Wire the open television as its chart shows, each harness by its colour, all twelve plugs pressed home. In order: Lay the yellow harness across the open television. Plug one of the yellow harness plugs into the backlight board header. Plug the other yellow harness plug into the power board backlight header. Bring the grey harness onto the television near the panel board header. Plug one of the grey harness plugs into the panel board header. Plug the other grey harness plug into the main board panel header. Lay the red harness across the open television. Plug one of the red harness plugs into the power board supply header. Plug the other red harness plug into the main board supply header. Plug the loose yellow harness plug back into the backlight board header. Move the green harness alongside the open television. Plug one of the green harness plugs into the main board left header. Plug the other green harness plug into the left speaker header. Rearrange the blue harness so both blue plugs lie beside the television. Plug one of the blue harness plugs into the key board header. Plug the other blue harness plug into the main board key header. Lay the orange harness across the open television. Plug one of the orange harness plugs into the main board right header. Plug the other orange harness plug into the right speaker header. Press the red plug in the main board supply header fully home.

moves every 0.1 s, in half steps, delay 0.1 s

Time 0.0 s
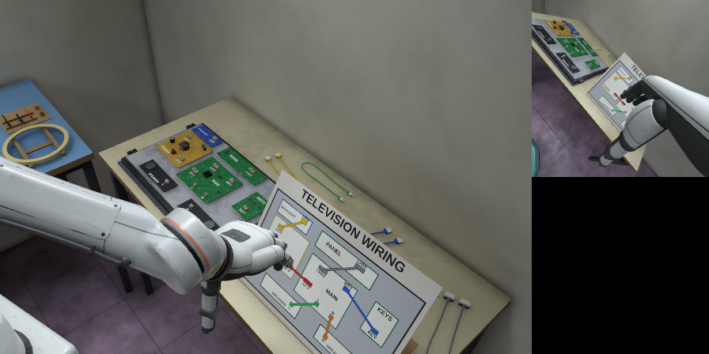C543 R487678369500600500553500585136t521485675i530648677m506649678r482650673l460647646e375586350

hold
R499494502
R499484502e500484500
R498468499e500468500
R498456499e500460500
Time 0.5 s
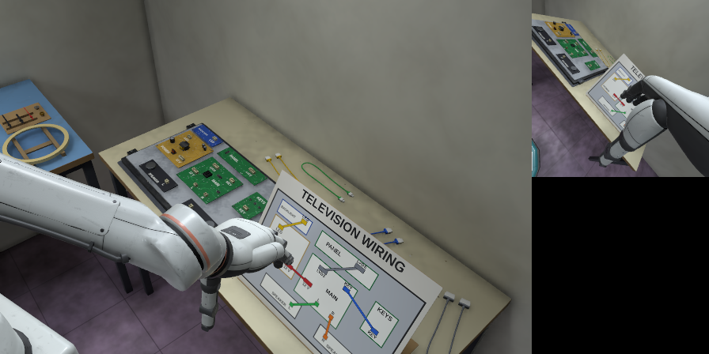C543 R487675369500600500553500585136t521485675i530648677m506649678r482650673l460647646e375582350

R500448500e497460501
R500452500e497460501
R498460499e500460500
R498460499e500460500
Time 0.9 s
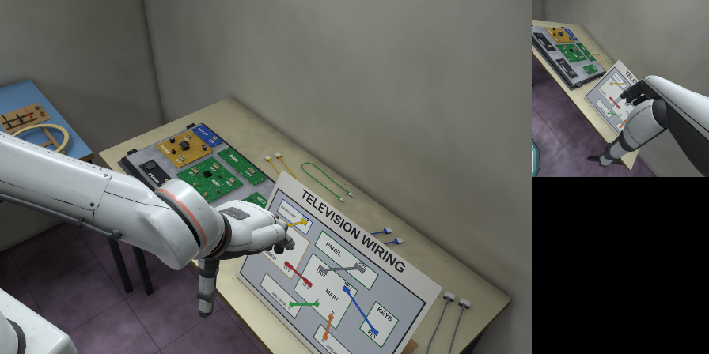C543 R487665369500600500553500585136t521485675i530648677m506649678r482650673l460647646e374576350

R500460500e500460500
R499462502e500460500
R499460502e500458500
R498460499e500458500
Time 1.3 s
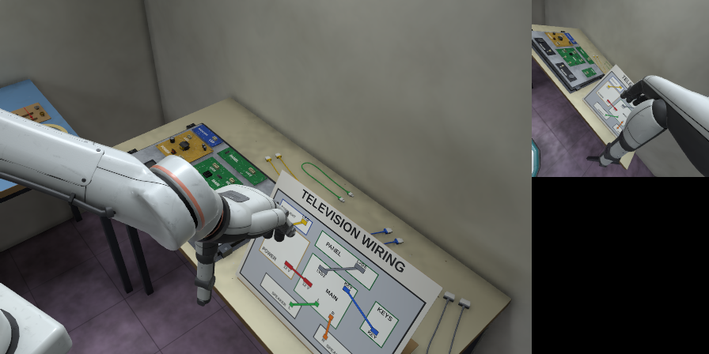C543 R487655369500600500553500585136t521485675i530648677m506649678r482650673l460647646e374565350

R498466499e503460499
R499478502e503468499
R499492502
hold
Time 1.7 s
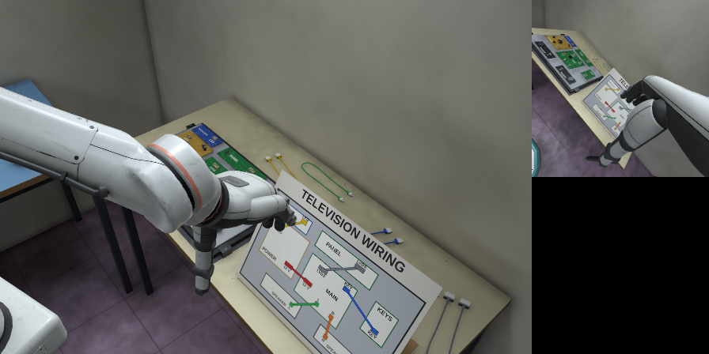C543 R487651369500600500553500585136t521484675i530648677m506649678r482650673l460647646e375558350

hold
hold
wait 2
Ri498500500m500482499r500493501l500499500
Ri495500500m500444486r500461498l502479508
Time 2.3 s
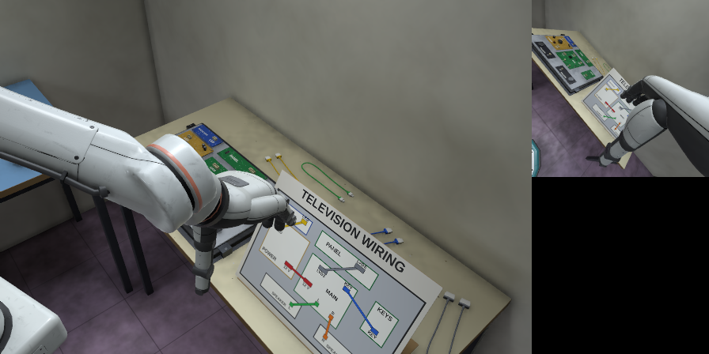C543 R487651369500600500553500585136t521485675i530648677m506649678r482650673l460647646e375558350

Ri493500499m502421452r502417467l507436502
Ri494500499m503438433r503420431l510413467
Rm503472447r503456428l507436435
Rr501490462l503477442
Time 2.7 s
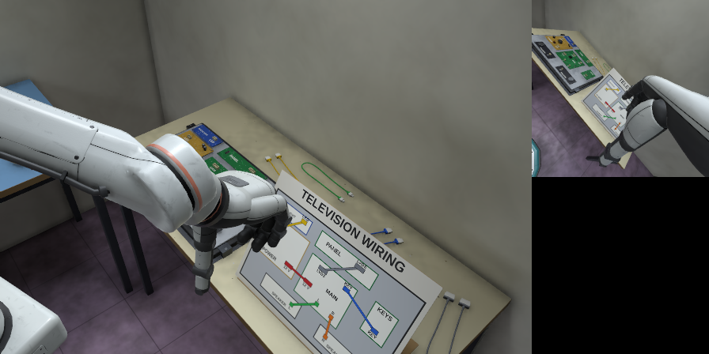C543 R487651369500600500553500585100t521484675i522648676m508564619r485558620l469563631e375558350

Rm500499493r501500492l500501471
Rm500500498r500500497l500501493
Rr501500497l501500497
Rr500500497 B505499497
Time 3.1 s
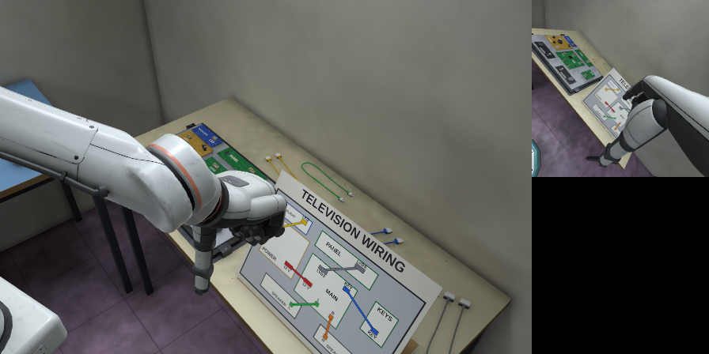C543 R487651369500600500553500585099t521484675i522648676m509562606r486556598l469555586e375558350

Rr500500497 B514498492
B525496486
Rr500501498 B535494481
B544491475
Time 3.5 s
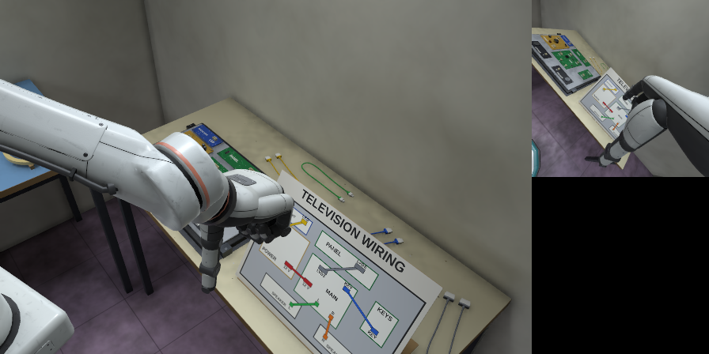C543 R492650371500600500556500583099t521484675i522648676m509562606r486556594l470555585e382558357

B551490471
B557489467
B561488465
B563487464
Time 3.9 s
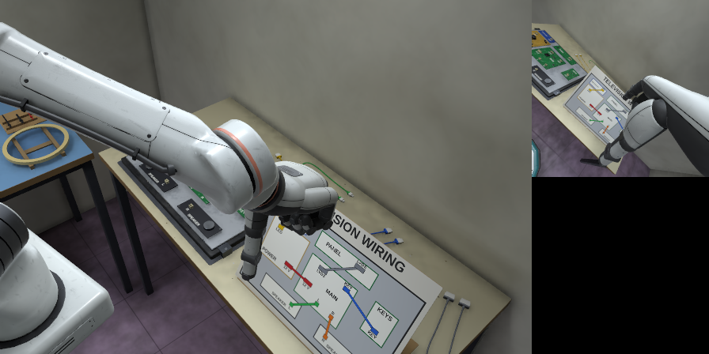C543 R512651376500600500563500578099t521484675i522648676m509562606r486557594l470555585e401558373

B565487463
B564488464
B560489466
B555489468
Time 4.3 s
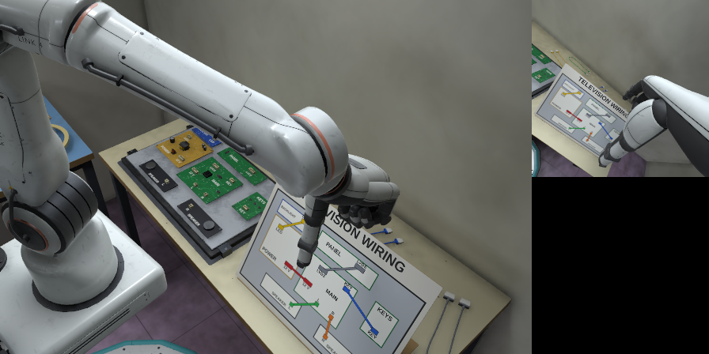C543 R535651379500600500571500570099t521484675i522648676m509562606r486557594l470555585e424558389

B550490471
B541492477
B532494482
B523496487
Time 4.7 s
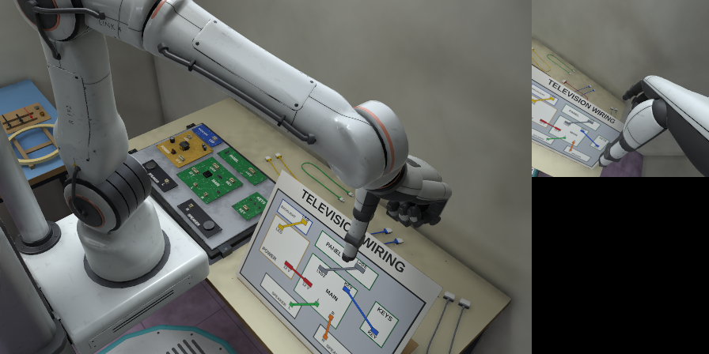C543 R552651380500600500577500564099t521484675i522648676m509562606r486557594l470555585e441558397

B512498493
hold
hold
hold
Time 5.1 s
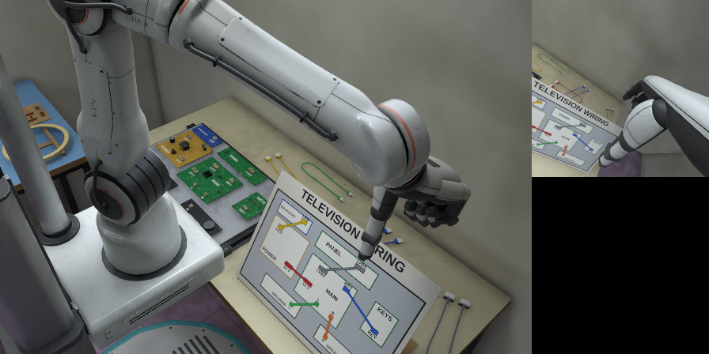C543 R556651380500600500578500563099t521484675i522648676m509562606r486557594l470555585e444558399

hold
hold
hold
hold
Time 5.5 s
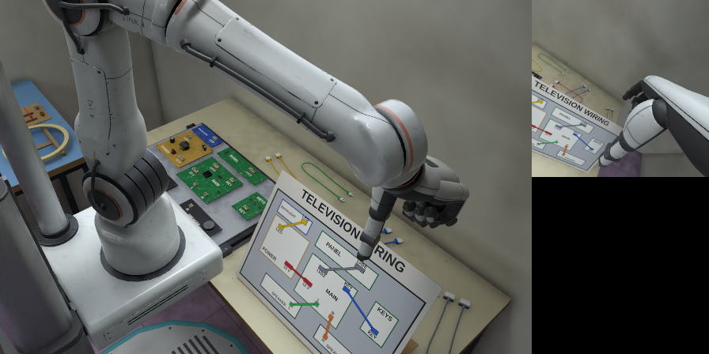C543 R556651380500600500578500563099t521484675i522648676m509562606r486557594l470555585e444558399

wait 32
R500502502i500498501
R505514509493500505500t500506501i500487502
R510530517485502510500t500511501i500481502
R516546530474504513500t500512501
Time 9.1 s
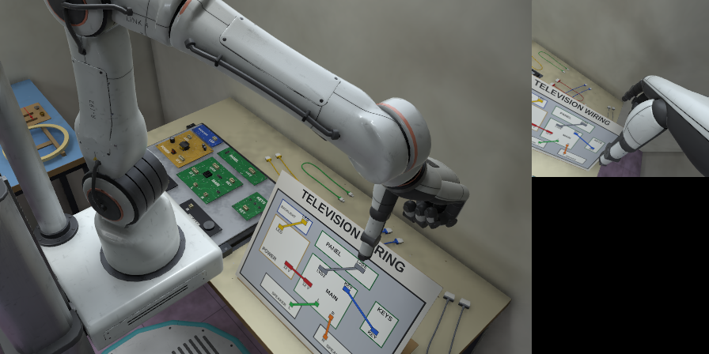C543 R557654381496600495578507562086t522491676i522635678m509562606r486557594l470555585e446558399

R522558537466504514500t500512500i500489500
R525560539462504511500t500512500i500488500
R526556535461504507500t500512500i500488500
R525548529462504501500t500513500i500488498
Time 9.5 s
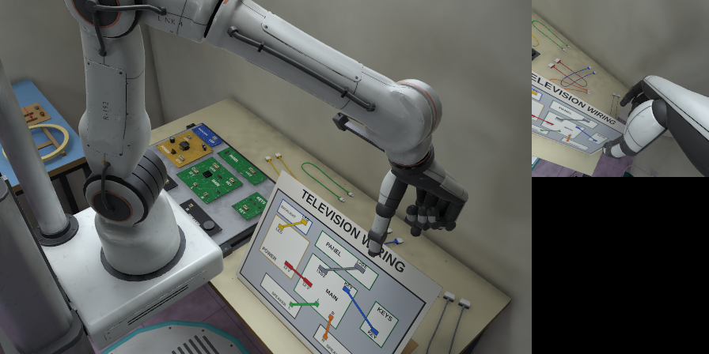C543 R562667387485594469579530554063t522506677i522619678m509562606r486557594l470555585e453559400

R523544527462506497500t500512500i500488489
R526540533465502492500t500510499i501488482
R529540546469496486500t500509495i502489482
R526544564476492483500t500510487i502490490
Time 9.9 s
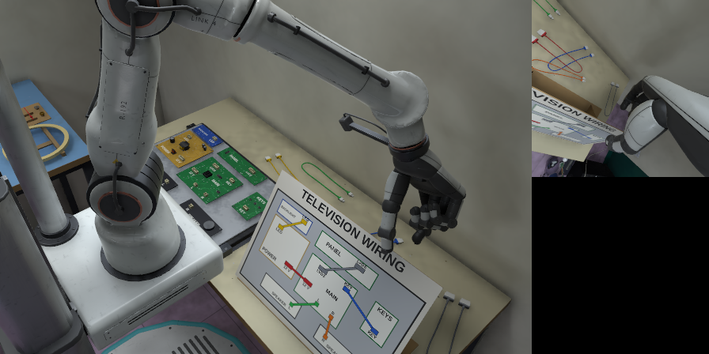C543 R568676394488583446581540542040t522521675i523602660m509562606r486557594l470555585e460561404

R522550579482486484500t501509483i502490496
R514556595490480485500t500505489i501490499
R506560599498476488500t501507491i500494500
R496560598505474491500t502511495i500495500
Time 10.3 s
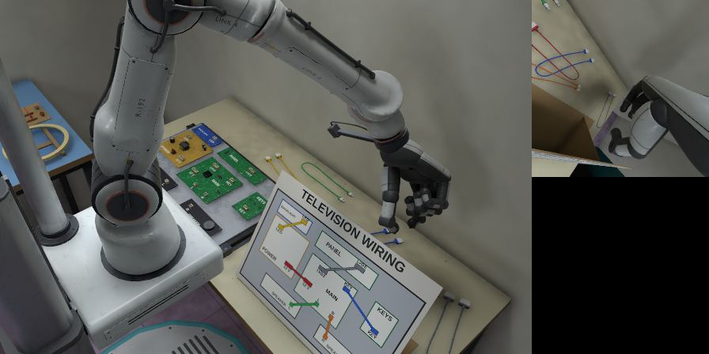C543 R573688413503578438579536549024t522531659i525590657m509562606r486557594l470555585e466563410

R488562599511472495500i500496500
R482560598514470498500t501507499
R478560594516470498500t500503499
R477552586518472498500t500502500
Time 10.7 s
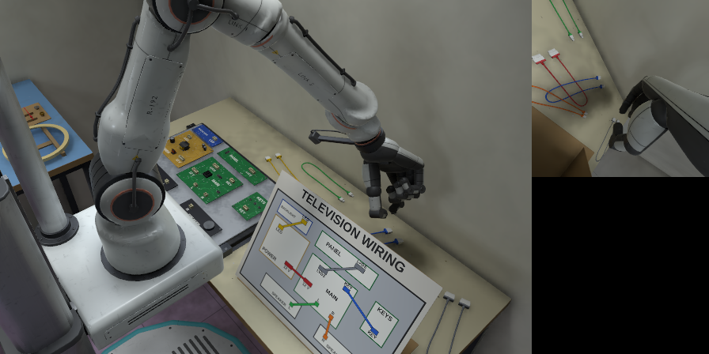C543 R571702436518583446568529568012t524541655i525587657m509561605r486557594l470555585e471566416

R476548578518474500500t500503500
R477542570518474500500t500504500
R478538566520474502500t500502499i500497499
R478534564520476502500t501508496i502491496m500500497r500500497l500501497
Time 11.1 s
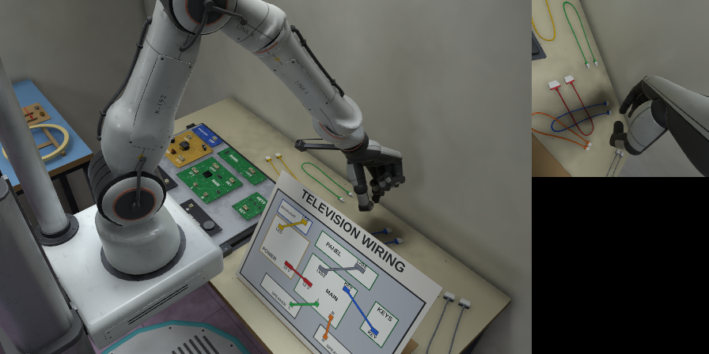C543 R567711453527588461553521582008t524545655i525587657m509561605r486557594l470555585e475568420

R476536564520474502500t500501499i500498499m500501500r499500500l500500499
R474536565520470502500t500501501i500503501m500500501r500500501l500500501
R471538571522466501500i499505502
R470538579524460501500
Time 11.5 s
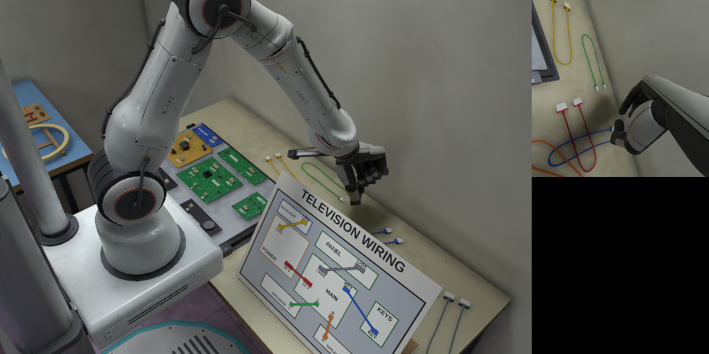C543 R563719467531592476536512593005t525547654i526585656m509562605r486557594l470555584e478571422

R468536583524454501500
R464532582524450501500
R456530577522446505500
R448530562515446512500
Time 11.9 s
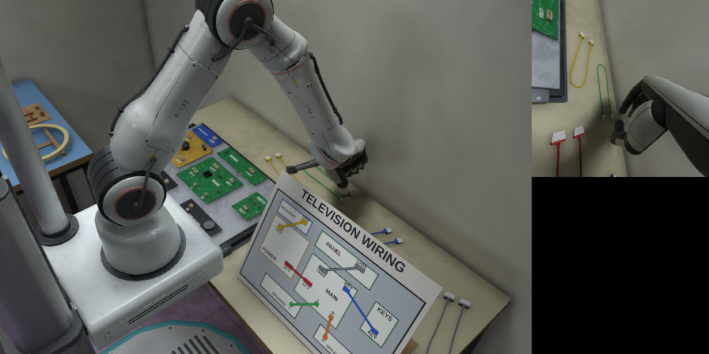C543 R554728490533594506495495600005t525547655i525586656m509562606r486557594l470556585e489580428

R440528543508448517500
R436526528501446522500
R439524517495446526500
R447522507489448525500
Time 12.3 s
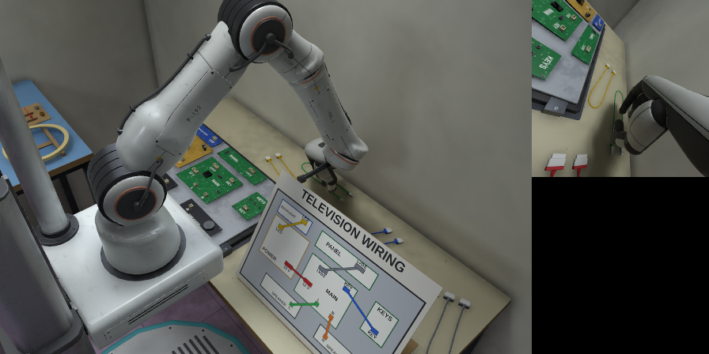C543 R540734498515598516457492590005t525547655i525586656m509562606r486557594l470556585e497588433

R453520504487448525500
R464522500487454521500
R475526493490464515500
R485526492493478509500
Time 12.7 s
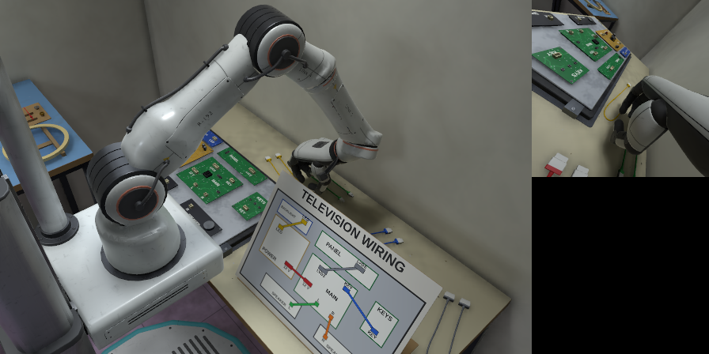C543 R531739498498600509432492573005t525547655i525586656m509562606r486557594l470556585e501596438

R493520495497490506500
R498510498
R500502498500500500500
hold
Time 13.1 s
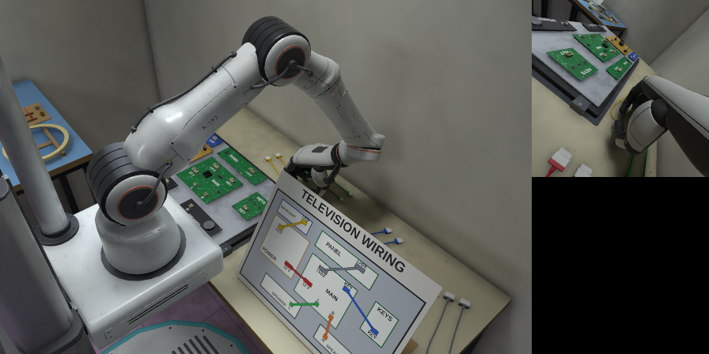C543 R530743497493600506427491568005t525547655i525586656m509562606r486557594l470556585e504603441

hold
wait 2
R498496498
hold
hold
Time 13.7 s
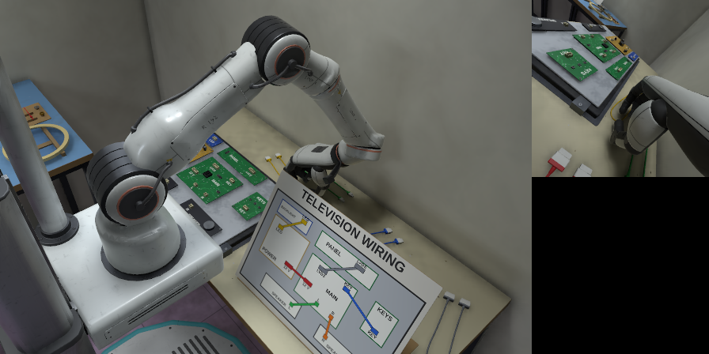C543 R529743497494600506427491568005t525547655i525586656m509562606r486557594l470556585e504602441

hold
R498500502
R496504503
R496506503
R498506502
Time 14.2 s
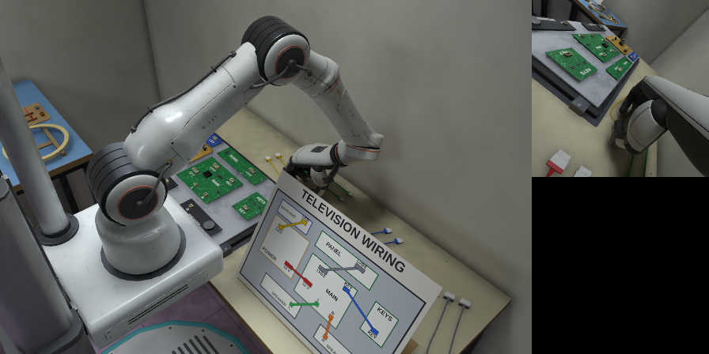C543 R529744498494600506427491568005t525547655i525586656m509562606r486557594l470556585e504603441

R500508500
R500510500
R498508500
R498498498
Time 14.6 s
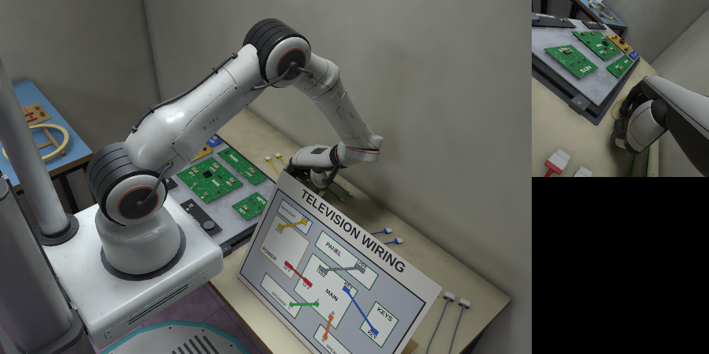C543 R529745498494600506427491568005t525548654i525586656m509562606r486557594l470556585e504604442

Rt499499501
R498498500
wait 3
Rt500505500i500496500
Ri500495500
hold
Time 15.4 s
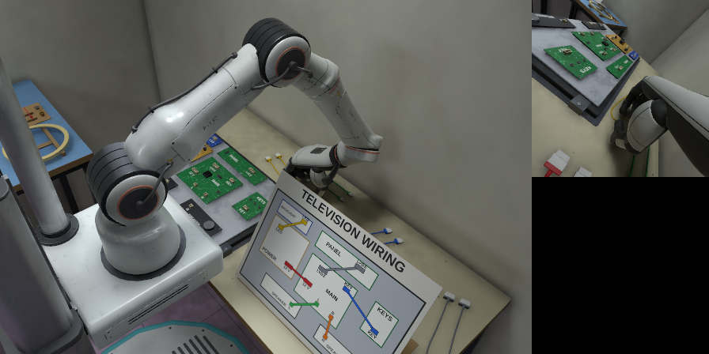C543 R529745498494600506427491568002t524549655i525585657m509561605r486557594l470556585e504604442

Rt500503500i501495500
Ri501495500
Rt500503500i501495500
Rt500503500i500495500
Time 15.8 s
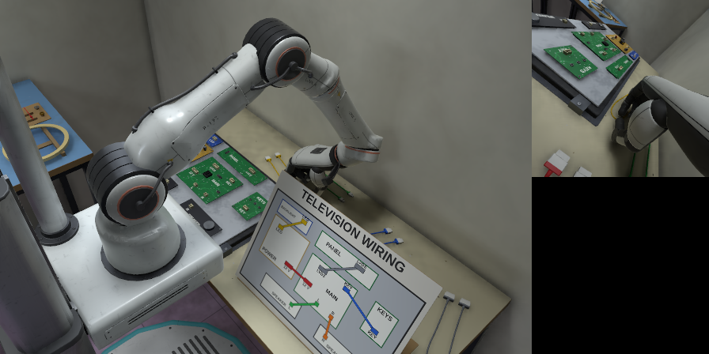C543 R529745498494600506427491568000t524553655i526579657m509561605r486557594l470556585e504604442

Rt500504500i500495500
R498500498t500504500i500495500
Rt500504500i501495499
Rt500505500
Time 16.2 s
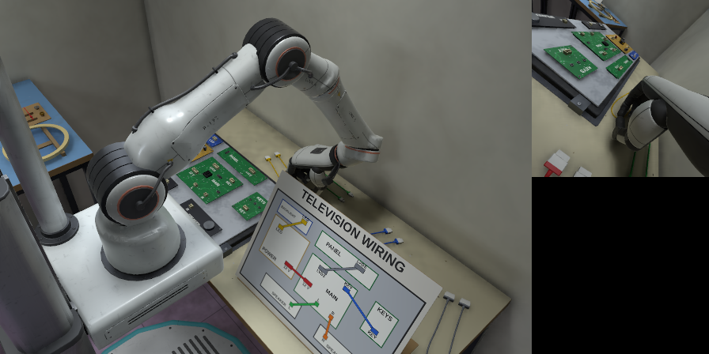C543 R529745498494600506427491568000t524557655i526574657m509561605r486557594l470556585e504604442

Rt500505499
Rt501509495i502491494m500501499r500500498l500500498
Rt503519488i504481487m500500496r500500496l501500496
R498498500t504528481i506472479m500499495r500500496
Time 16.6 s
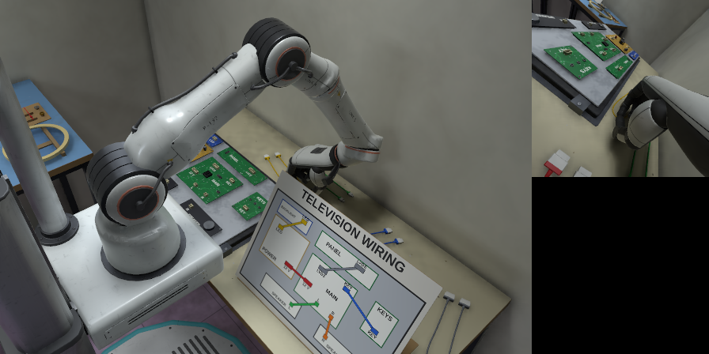C543 R529745498494600506427491568000t525558656i527574658m509562605r486557594l470556585e504604442

R496492500t504529481i506472479m500500495r500500496l501501496
R494484503m500500495r500500496l501501496
R493474509m500500496r500500496
R490462515m500500496r500501496l500501497
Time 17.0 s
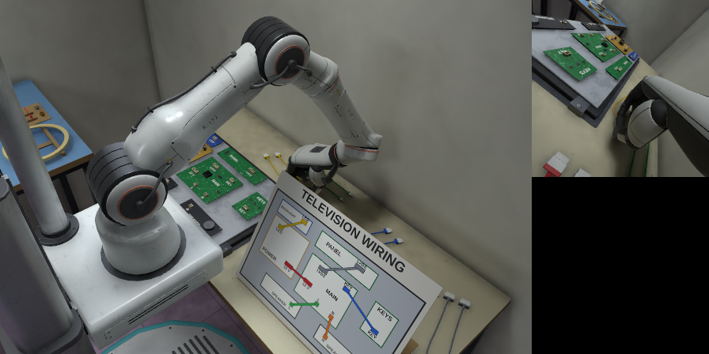C543 R528743499494600506427491568000t525558655i526574658m509562598r486557587l470557579e503601442

R485454520m500500496r500501496l500501497
R479444526498500502500m500500496r499501496l500501497
R474436531m500500496r499501496l500501497
R469426536m500501496l500501497
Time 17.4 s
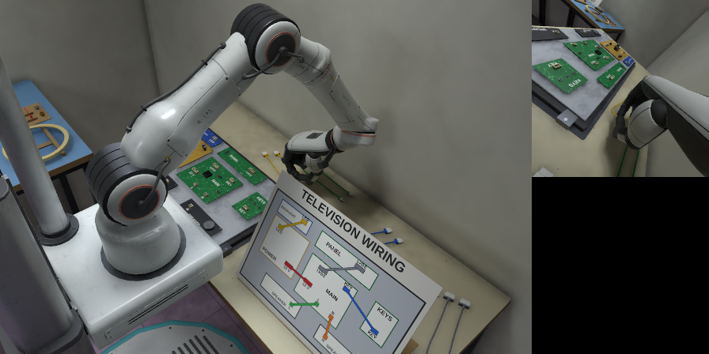C543 R524732504493600505428492568000t525558655i526574658m509562593r486558583l470558575e496594442

R465424540r500502498l500501498
R462418546m500502498
R460416547r500502499
R458416547r499502499
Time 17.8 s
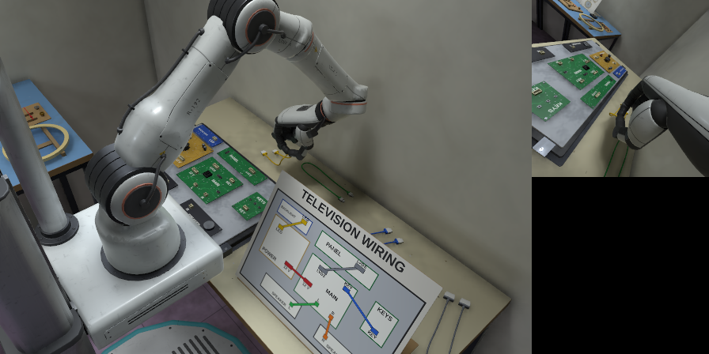C543 R517714514494600505428492568000t525558655i526574658m509563589r486559580l469559572e486584442

R458418547
R460418545
R463424542
R466434534
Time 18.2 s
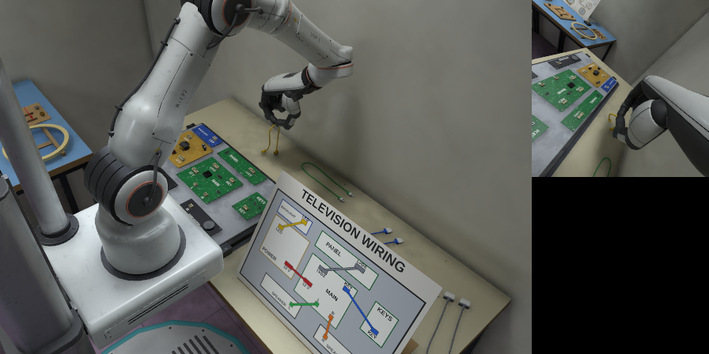C543 R509698524494600505428492569000t525558655i526574658m509564589r485561580l469559572e478579442

R468442530
R475452523502500500500
R480462518
R484470512
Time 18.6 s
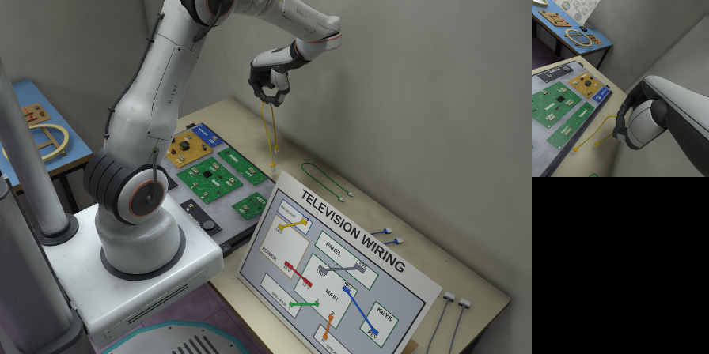C543 R501684531494600505428492569000t525558655i526574658m509564589r485561580l469559572e471574441

R489478509
R496486503
R498494500
hold
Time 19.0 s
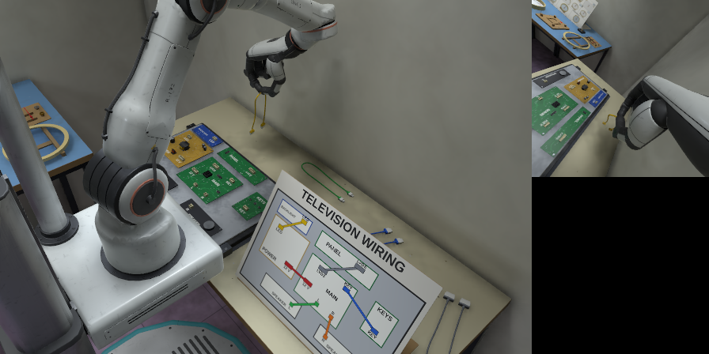C543 R499681534494600505428492568000t525558655i526574658m509564589r485561580l469559572e470574441

hold
hold
hold
hold
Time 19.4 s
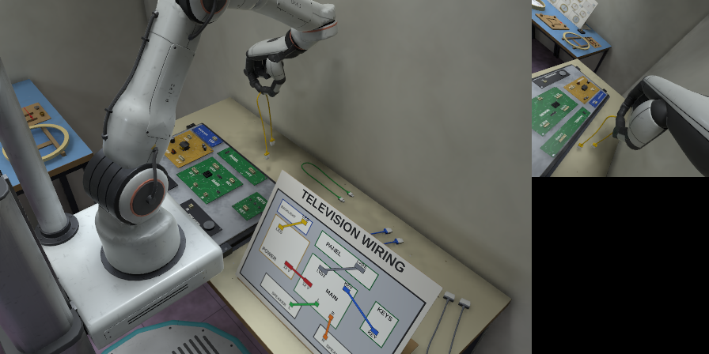C543 R499681534493600506428491568000t525558655i526574658m509564589r485561580l469559572e470574441

R500498496
hold
hold
hold
